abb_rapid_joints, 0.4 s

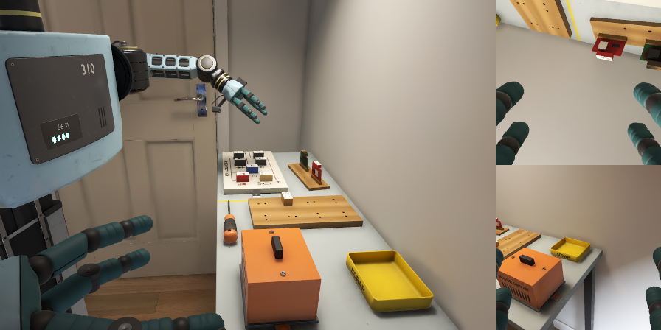R joints -12 5 45 140 -89 89 -133, 382 -258 257, 69 71 -17, 71 -70 -2, 112, tips 19 -66 131, 19 66 131, -19 66 131, -19 -66 131. L joints 90 140 -93 124 124 -42 -109, 339 509 228, 80 -17 -57, -6 93 -37, 84, tips 19 50 131, 19 -50 131, -19 -50 131, -19 50 131. Torso joints 704. Base. Camera 481 -428 435, -17 91 -37, 98 19 1
T_ROB_R: MoveAbsJ [-11.8,4.9,45.1,140.2,-88.7,88.5,-133.5], vmax, fine, tool0;
T_ROB_R: g_MoveTo 111.7;
T_ROB_R: Set_thumb [18.6,-65.8,131.2];
T_ROB_R: Set_index [18.6,65.7,131.2];
T_ROB_R: Set_middle [-18.6,65.7,131.2];
T_ROB_R: Set_ring [-18.6,-65.7,131.2];
T_ROB_L: MoveAbsJ [90.0,140.0,-93.4,123.7,124.1,-41.6,-109.0], vmax, fine, tool0;
T_ROB_L: g_MoveTo 84.3;
T_ROB_L: Set_thumb [18.6,50.4,131.2];
T_ROB_L: Set_index [18.6,-50.1,131.0];
T_ROB_L: Set_middle [-18.6,-50.1,131.1];
T_ROB_L: Set_ring [-18.6,50.4,130.9];
Set_torso [704.1];
Set_base [0.0,0.0,0.0];

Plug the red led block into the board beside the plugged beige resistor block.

T_ROB_L: MoveAbsJ [90.1,140.1,-93.7,123.7,124.1,-41.4,-109.2], vmax, fine, tool0;
T_ROB_L: g_MoveTo 84.5;
T_ROB_L: Set_thumb [18.6,50.0,130.4];
T_ROB_L: Set_index [18.6,-50.9,130.6];
T_ROB_L: Set_middle [-18.6,-49.9,130.7];
T_ROB_L: Set_ring [-18.6,50.7,130.9];
Set_base [-0.1,0.1,0.0];
